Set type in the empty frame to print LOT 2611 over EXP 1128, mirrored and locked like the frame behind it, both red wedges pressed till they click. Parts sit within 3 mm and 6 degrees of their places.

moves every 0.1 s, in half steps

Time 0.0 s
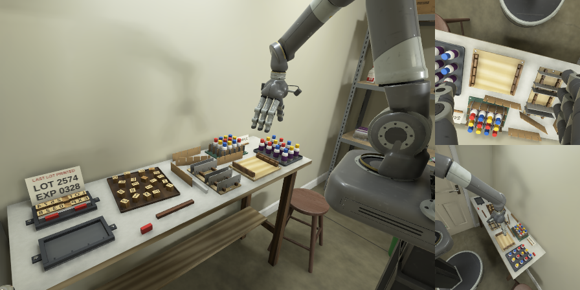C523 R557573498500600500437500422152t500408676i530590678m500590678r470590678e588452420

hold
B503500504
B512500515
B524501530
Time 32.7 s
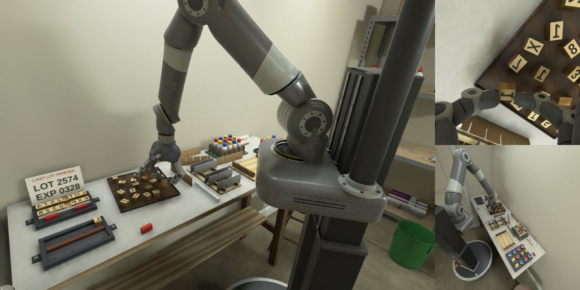C523 R451627456494600502405494531018t500478658i530615665m500519660r470614666e486475411

R436476431500430500500e508494470
R430480423500422500500
R426486420500420500500
R426490420500420500500
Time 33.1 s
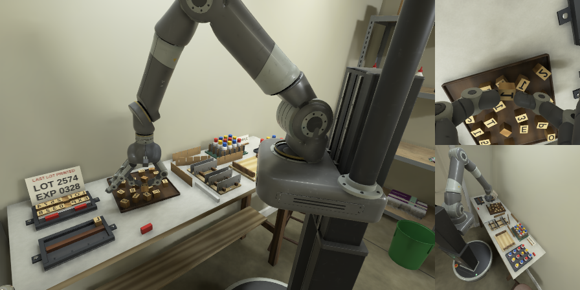C523 R433623437494600499406494467018t500478658i530616665m500519660r470614666e487475406

R426496420500418500500
R424500421500418500500
R425500423500420500500e477528489
R427500422498420501500e474532488
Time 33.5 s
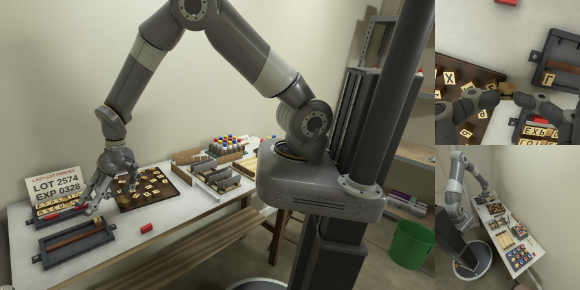C523 R416622420497600496443495418018t500478658i530616665m500519660r470614666e483480403

R426500420498420501500e474534492
R426500420500420500500
R427502422501422502500
R428504424499424503500
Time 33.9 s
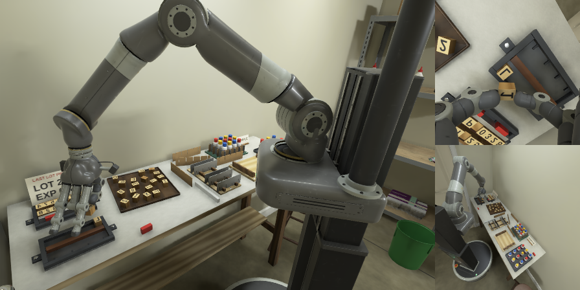C523 R400623402500600495501495400018t500478658i530616665m500519660r470614666e477489401

R432508428498428501500
R438514435498432501500
R443518436498436501500
R449518445499444503500
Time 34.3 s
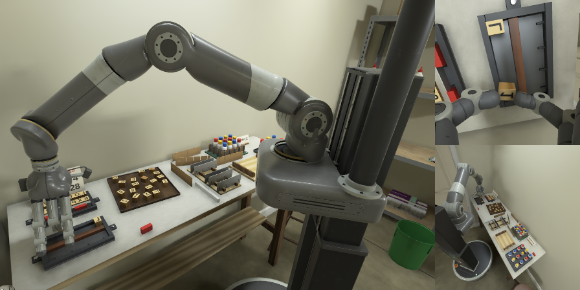C523 R388625390503600495546494411018t500478658i530616665m500519660r470614666e469503400

R462514458499460503500
R476508474498474501500
R489504487
R497502499501498502500
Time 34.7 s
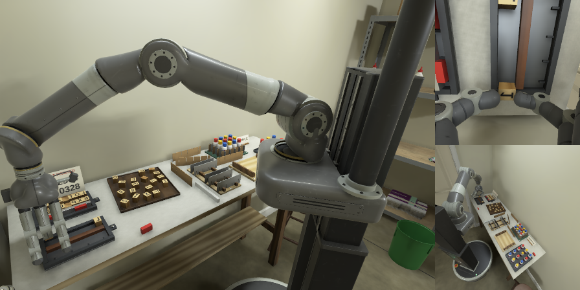C523 R382628383504600495564494424018t500478658i530616665m500519660r470614666e465511398

hold
R500498500
hold
hold
R501512502495500507500
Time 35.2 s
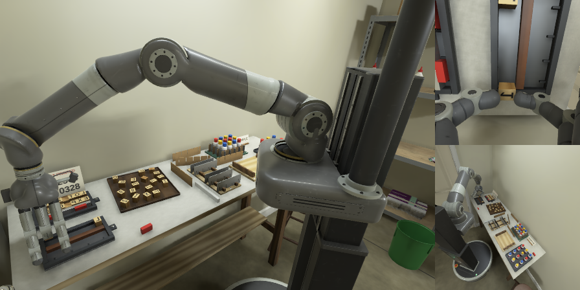C523 R382628383503600496564495423018t500478658i530616665m500519660r470614666e466511398

R503524501490500511500e503482516
R504528503489500510500e502488514
R502526504493500508500e500496513
R498518501
